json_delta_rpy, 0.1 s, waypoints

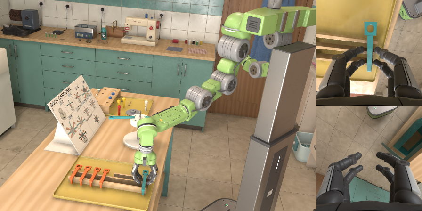R 448 -299 1053, 0 0 -100, 26 97 0, 34, tips 18 -25 146, 18 25 146, -18 25 146, -18 -24 147. L 81 703 912, 0 0 -100, -71 -71 0, 22, tips 18 19 147, 18 -19 147, -18 -19 146, -18 20 147. Base. Camera -779 1463 1809, 66 -62 -43, -66 -75 7

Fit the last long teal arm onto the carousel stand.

{"right": {"position": {"x": 0.1, "y": 0.0, "z": 0.0}, "index": {"index_x": 0.0, "index_y": 0.2, "index_z": 0.0}, "middle": {"middle_x": 0.0, "middle_y": 0.3, "middle_z": 0.1}, "ring": {"ring_x": 0.0, "ring_y": -0.3, "ring_z": 0.1}}, "left": {"position": {"x": 0.9, "y": -0.2, "z": -10.1}, "rotation": {"roll": -0.1, "pitch": 0.0, "yaw": -0.5}, "thumb": {"thumb_x": 0.0, "thumb_y": 0.0, "thumb_z": 0.4}, "index": {"index_x": 0.0, "index_y": -0.2, "index_z": 0.5}, "middle": {"middle_x": 0.0, "middle_y": -0.4, "middle_z": 0.5}, "ring": {"ring_x": 0.0, "ring_y": 0.3, "ring_z": 0.1}}, "base": {"forward": -0.4, "left": 0.0, "turn_left": 0.0}}
